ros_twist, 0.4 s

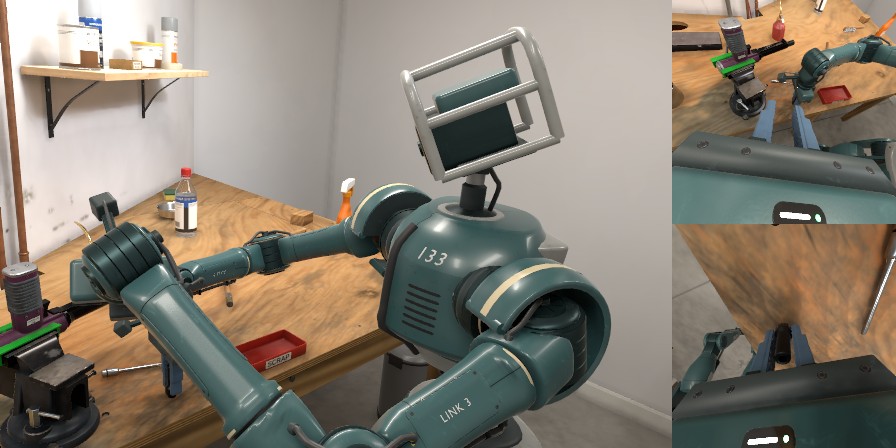R 470 -233 32, -1 0 -100, 37 -93 0, 22. L 538 -12 320, 5 -84 -54, -100 -5 -1, 24. Base. Camera 499 706 636, -32 -90 -28, -95 31 8

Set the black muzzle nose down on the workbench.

right_twist: {linear: {x: 0.000, y: 0.000, z: -0.008}, angular: {x: 0.00, y: 0.00, z: 0.00}}
right_gripper: {position: 0.000}
left_twist: {linear: {x: 0.000, y: 0.000, z: 0.000}, angular: {x: 0.00, y: 0.00, z: 0.00}}
left_gripper: {position: 0.024}
cmd_vel: {linear: {x: 0.000, y: 0.000}, angular: {z: 0.000}}
